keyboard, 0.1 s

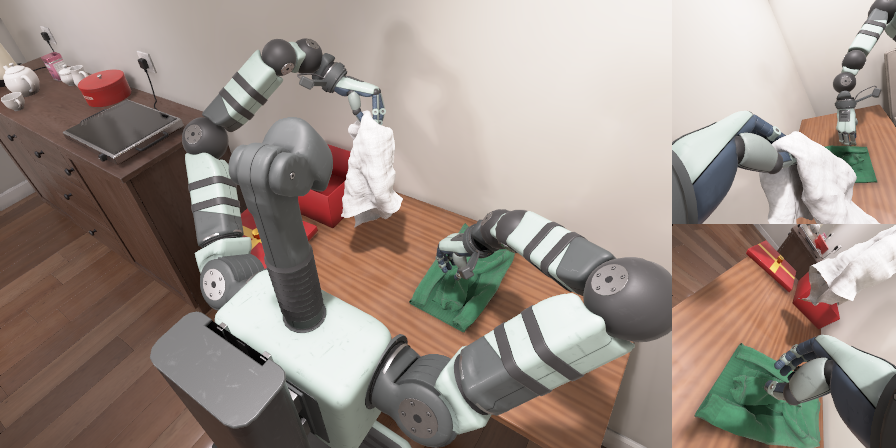R 168 731 615, 3 100 -4, -58 5 81, 18, tips 13 24 104, 17 55 105, 4 55 106, -10 55 102. L 25 478 816, 20 88 -43, -97 23 2, 0, tips 12 -30 105, 18 -44 106, 2 -42 106, -11 -40 103. Base. Camera 863, -8 67 73, 99 11 0

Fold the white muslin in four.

L> d1 r1 x1
